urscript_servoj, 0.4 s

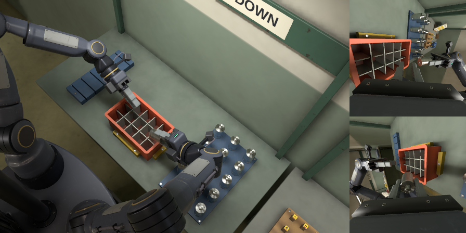R joints 23 19 11 112 38 65 -34, 397 -129 178, -1 86 -52, 0 -52 -86, 35. L joints 32 32 43 110 21 43 -9, 429 34 168, 0 -83 -56, 0 -56 83, 21. Torso joints 511. Base. Camera 79 -458 1138, 37 32 -87, 69 -72 3
servoj([0.4046, 0.3322, 0.1944, 1.9485, 0.6676, 1.1378, -0.5910]) # right
rq_move(174) # right
servoj([0.5537, 0.5649, 0.7567, 1.9113, 0.3681, 0.7553, -0.1618]) # left
rq_move(206) # left
set_torso([0.511])
set_base([0.000, 0.000, 0.0000])

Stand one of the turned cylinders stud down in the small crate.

servoj([0.4694, 0.4992, 0.2679, 1.9168, 0.8988, 1.2073, -0.7624]) # right
rq_move(255) # right
servoj([0.7381, 0.7624, 0.9171, 1.9148, 0.5439, 0.7619, -0.4008]) # left
set_base([0.000, 0.000, 0.0003])
